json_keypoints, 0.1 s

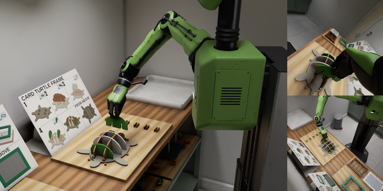R 411 -435 160, 13 1 -99, 46 88 7, 1, tips 15 39 124, 24 54 126, 6 55 125, -10 43 56. Base. Camera 272 973 872, 1 -92 -40, -100 -1 0
{"arm": {"points": [396.3, -436.7, 278.6, 406.8, -444.1, 158.8, 416.2, -425.9, 160.3], "thumb": [14.5, 39.0, 124.1], "index": [23.6, 53.8, 125.8], "middle": [6.3, 55.3, 124.9], "ring": [-9.9, 42.8, 55.6]}, "base": [0.0, 0.0, 0.000]}

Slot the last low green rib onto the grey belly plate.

{"arm": {"points": [395.2, -436.1, 249.3, 405.9, -443.5, 129.6, 415.2, -425.8, 131.0], "thumb": [15.9, 50.9, 120.5], "index": [22.2, 47.4, 123.5], "middle": [6.0, 50.3, 122.1], "ring": [-9.9, 42.8, 55.5]}}
